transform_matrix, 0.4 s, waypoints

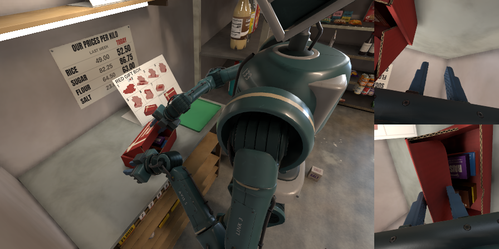R 481 48 149, 65 8 -76, -75 -9 -65, 36. L 446 271 145, 84 10 -53, -13 99 -1, 30. Base. Camera 51 514 698, 37 -65 -66, -89 -46 -5
right matrix: 0.122 -0.754 0.646 0.481 -0.993 -0.094 0.078 0.048 0.002 -0.651 -0.759 0.149; gripper: 0.036
left matrix: -0.526 -0.129 0.840 0.446 -0.076 0.992 0.105 0.271 -0.847 -0.009 -0.532 0.145; gripper: 0.030
base: 0.000 0.000 0.000

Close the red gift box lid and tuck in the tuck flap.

right matrix: 0.122 -0.761 0.638 0.470 -0.993 -0.096 0.076 0.047 0.003 -0.642 -0.767 0.128; gripper: 0.035
left matrix: -0.664 -0.123 0.737 0.453 -0.086 0.992 0.089 0.296 -0.743 -0.004 -0.669 0.157
